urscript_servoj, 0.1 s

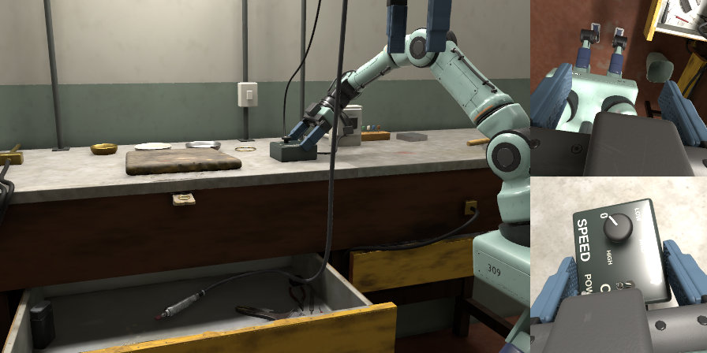R joints 74 20 0 75 -125 -65 75, 245 -665 375, 72 5 -69, 7 -100 0, 90. L joints -63 32 -23 43 -9 114 39, 292 -59 624, 0 0 -100, 0 -100 0, 94. Torso joints 286. Camera 747 617 599, -29 -93 -23, -95 30 0
servoj([1.2952, 0.3511, 0.0056, 1.3157, -2.1869, -1.1358, 1.3169]) # right
rq_move(11) # right
servoj([-1.1082, 0.5669, -0.4001, 0.7561, -0.1552, 1.9855, 0.6727]) # left
rq_move(0) # left
set_torso([0.286])

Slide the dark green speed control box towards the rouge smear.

servoj([1.3241, 0.1432, -0.0075, 1.7038, -2.0408, -0.9441, 1.2213]) # right
rq_move(35) # right
servoj([-1.1079, 0.5685, -0.4000, 0.7524, -0.1549, 1.9872, 0.6725]) # left
